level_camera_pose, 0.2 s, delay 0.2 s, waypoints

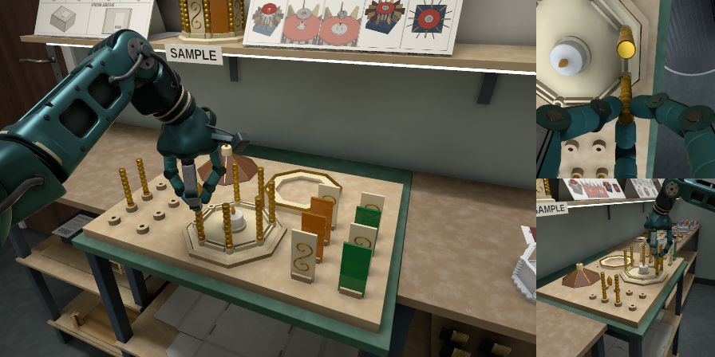R -125 309 484, 0 100 0, -81 0 -59, 9, tips 0 -12 152, 11 6 152, -11 6 152. Base. Camera 1242, -1 49 87, 100 1 0
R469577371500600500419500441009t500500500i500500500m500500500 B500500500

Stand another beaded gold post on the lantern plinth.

R469577371500600500419500441015t500497500i503502500m497501500 B501500500
